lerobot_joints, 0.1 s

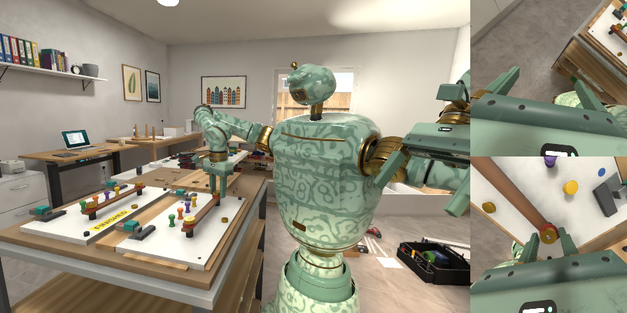R joints 133 47 -115 131 130 -90 92, 397 -183 84, 0 1 -100, 20 -98 -1, 40. L joints 150 100 -90 134 146 -115 56, 369 372 254, 54 -22 -81, -38 -92 -1, 110. Torso joints 227. Base. Camera 809 489 376, -57 -80 -20, -81 58 2
{"right_j1.pos": 132.5, "right_j2.pos": 47.1, "right_j3.pos": -114.9, "right_j4.pos": 130.8, "right_j5.pos": 130.1, "right_j6.pos": -89.7, "right_j7.pos": 92.5, "right_grip.pos": 36, "left_j1.pos": 150.0, "left_j2.pos": 100.2, "left_j3.pos": -89.6, "left_j4.pos": 134.2, "left_j5.pos": 146.1, "left_j6.pos": -115.0, "left_j7.pos": 55.5, "left_grip.pos": 100, "t1.pos": 226.8, "forward.pos": 0.0, "left.pos": 0.0, "turn_left.pos": 0.0}

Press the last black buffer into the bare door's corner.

{"right_j1.pos": 132.7, "right_j2.pos": 47.2, "right_j3.pos": -114.9, "right_j4.pos": 130.7, "right_j5.pos": 130.4, "right_j6.pos": -89.8, "right_j7.pos": 92.5, "right_grip.pos": 36, "left_j1.pos": 150.0, "left_j2.pos": 100.2, "left_j3.pos": -89.6, "left_j4.pos": 134.2, "left_j5.pos": 146.1, "left_j6.pos": -114.9, "left_j7.pos": 55.5, "left_grip.pos": 100, "t1.pos": 226.9, "forward.pos": 0.1, "left.pos": -0.1, "turn_left.pos": 0.0}
